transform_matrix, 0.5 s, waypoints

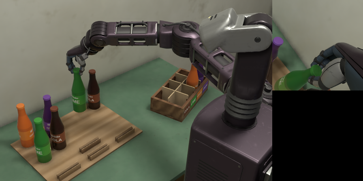R 693 -110 246, 8 -4 -100, 99 16 7, 15, tips 12 24 104, 21 52 106, 5 52 105, -8 33 50, -18 33 45. Base. Camera -159 553 915, 54 -62 -58, -75 -67 1
matrix: -0.154 0.985 0.075 0.693 0.987 0.158 -0.040 -0.110 -0.051 0.068 -0.996 0.246; gripper: 0.015; thumb: 0.012 0.024 0.104; index: 0.021 0.052 0.106; middle: 0.005 0.052 0.105; ring: -0.008 0.033 0.050; little: -0.018 0.033 0.045
base: 0.000 0.000 0.000

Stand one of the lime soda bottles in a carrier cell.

matrix: -0.275 0.959 0.074 0.633 0.960 0.278 -0.032 -0.210 -0.051 0.062 -0.997 0.264; gripper: 0.000; thumb: 0.016 0.047 0.096; index: 0.018 0.039 0.101; middle: 0.005 0.042 0.101; ring: -0.008 0.034 0.048; little: -0.018 0.034 0.044
